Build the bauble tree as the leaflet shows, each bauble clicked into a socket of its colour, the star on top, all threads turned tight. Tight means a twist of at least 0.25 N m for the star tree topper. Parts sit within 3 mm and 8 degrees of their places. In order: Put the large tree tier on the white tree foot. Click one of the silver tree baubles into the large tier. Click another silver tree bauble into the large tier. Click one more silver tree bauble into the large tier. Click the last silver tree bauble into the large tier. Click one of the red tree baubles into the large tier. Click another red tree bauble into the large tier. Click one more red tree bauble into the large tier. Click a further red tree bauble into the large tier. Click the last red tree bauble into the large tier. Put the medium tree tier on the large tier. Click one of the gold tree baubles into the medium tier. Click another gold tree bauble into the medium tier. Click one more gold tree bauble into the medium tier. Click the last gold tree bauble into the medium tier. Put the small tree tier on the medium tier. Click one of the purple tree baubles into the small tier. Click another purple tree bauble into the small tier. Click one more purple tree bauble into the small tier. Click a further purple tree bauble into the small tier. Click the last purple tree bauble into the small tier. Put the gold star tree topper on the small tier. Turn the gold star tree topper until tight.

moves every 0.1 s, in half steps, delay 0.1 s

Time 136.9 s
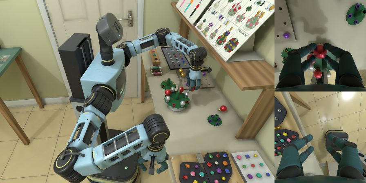C541 R514667333500600500401500515036t519474631i519526631m481526631r481474631e446645322 L580673454506600501494501400016t519516630i519483631m481483630r481517630e540625523

L462496444503568524500
L470500465503546518500
L481500485502526510500
L490500494
hold
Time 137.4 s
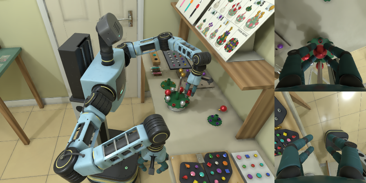C541 R514667333500600500401500515036t519474631i519526631m481526631r481474631e446645322 L574672444493600504455500411016t519516630i519483631m481483630r481517630e542626510

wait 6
L498500504
hold
hold
hold
L498518504
L500538504498500502500e502512504
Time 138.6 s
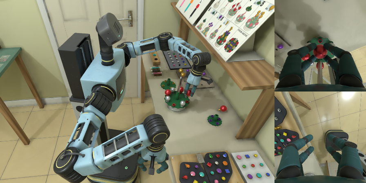C541 R514667333500600500401500515036t519474631i519526631m481526631r481474631e446645322 L574672444493600504455500411016t519516630i519483631m481483630r481517630e542626510

L500550504
L500548504
L498538502
L498530502
L498522502
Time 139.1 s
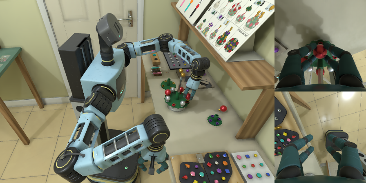C541 R514667333500600500401500515036t519474631i519526631m481526631r481474631e446646321 L574680444491600503454499411016t519516630i519483631m481483630r481517630e543629511

L498516502
hold
hold
hold
hold
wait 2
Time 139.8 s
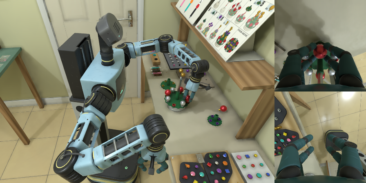C541 R514667333500600500401500515036t519474631i519526631m481526631r481474631e446646321 L574684444491600503455499411016t519516630i519483631m481483630r481517630e543631511

hold
L498506504
L498512504i500519492
L498518504
L498522504
Lr500484493
L500518504500500502500
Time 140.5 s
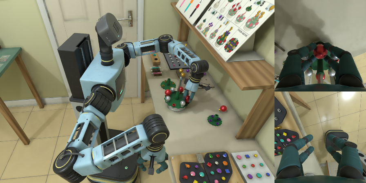C541 R513667333500600500401500515036t519474631i519526631m481526631r481474631e446645321 L574684444492600503455499411016t519516630i519483631m481483630r481517630e543631511

L500508502
L500498502
L500492502
L498488502
L498488502
